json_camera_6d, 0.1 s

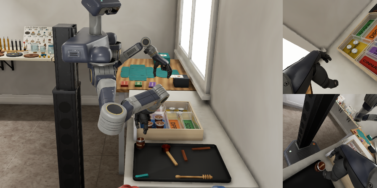R -1 165 1498, -3 95 33, -51 -29 81, 32, tips 15 14 124, 15 80 125, 6 44 74, -10 41 66, -21 39 60. L 130 -119 2022, -2 94 33, -97 -10 22, 70, tips 15 -4 124, 24 -89 126, 6 -89 125, -10 -40 66, -21 -39 60. Base. Camera 1531, 2 -94 -33
{"right": {"position": [-0.001, 0.165, 1.498], "rotation": [-0.858, 0.144, -0.493, -0.513, -0.293, 0.807], "gripper": 0.032, "thumb": [0.015, 0.014, 0.124], "index": [0.015, 0.080, 0.125], "middle": [0.006, 0.044, 0.074], "ring": [-0.010, 0.041, 0.066], "little": [-0.021, 0.039, 0.060]}, "left": {"position": [0.130, -0.119, 2.022], "rotation": [-0.237, 0.314, -0.920, -0.971, -0.098, 0.217], "gripper": 0.070, "thumb": [0.015, -0.004, 0.124], "index": [0.024, -0.089, 0.126], "middle": [0.006, -0.089, 0.125], "ring": [-0.010, -0.040, 0.066], "little": [-0.021, -0.039, 0.060]}, "base": [0.000, 0.000, 0.000]}

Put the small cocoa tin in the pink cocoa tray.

{"right": {"position": [-0.001, 0.169, 1.499], "rotation": [-0.858, 0.144, -0.493, -0.513, -0.294, 0.807], "gripper": 0.032, "thumb": [0.015, 0.014, 0.124], "index": [0.015, 0.080, 0.125], "middle": [0.006, 0.044, 0.075], "ring": [-0.010, 0.041, 0.066], "little": [-0.021, 0.039, 0.060]}, "left": {"position": [0.130, -0.119, 2.022], "rotation": [-0.237, 0.313, -0.920, -0.971, -0.098, 0.217], "gripper": 0.071, "thumb": [0.015, -0.004, 0.124], "index": [0.024, -0.089, 0.126], "middle": [0.006, -0.090, 0.125], "ring": [-0.010, -0.040, 0.066], "little": [-0.021, -0.039, 0.060]}, "base": [0.000, 0.000, 0.000]}
